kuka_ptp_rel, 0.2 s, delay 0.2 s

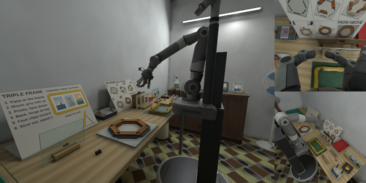R joints -22 -16 -18 137 -13 32 92, 493 32 215, 51 8 -86, -2 -99 -11, 25, tips 0 -25 158, 30 125 157, 0 23 160, -30 125 157. Torso joints 655. Base. Camera -61 1073 361, 48 -86 -16, -87 -49 0

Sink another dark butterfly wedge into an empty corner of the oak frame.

PTP_REL {A1 7.26, A2 0.37, A3 2.35, A4 0.03, A5 -7.21, A6 0.97, A7 8.87}
GRIP(25.4)
